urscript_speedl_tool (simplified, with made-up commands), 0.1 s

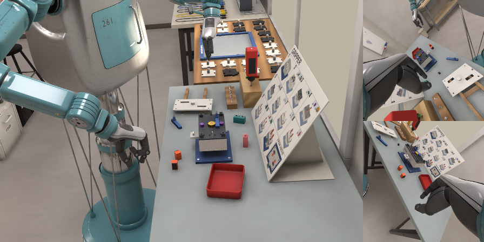R -181 647 900, 0 100 0, 92 0 40, 10, tips 15 29 125, 15 64 125, 7 44 74. L 53 580 1449, 0 100 0, 12 0 99, 5, tips 15 -32 124, 15 -61 126, 7 -44 74. Base. Camera 1599, -4 51 86, 100 9 0

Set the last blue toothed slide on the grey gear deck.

right: speedl(in_tool([0.111, 0.080, 0.020, 0.00, 0.00, -0.45]), a=5)
right: rq_move(225)
right: set_thumb([0.000, 0.000, 0.000])
right: set_index([0.000, 0.000, 0.000])
right: set_middle([0.000, 0.000, 0.000])
left: speedl(in_tool([0.000, 0.000, 0.000, 0.00, 0.00, 0.00]), a=5)
left: rq_move(241)
left: set_thumb([0.000, 0.000, 0.000])
left: set_index([0.000, 0.000, 0.000])
left: set_middle([0.000, 0.000, 0.000])
set_base([0.000, 0.000, 0.00])
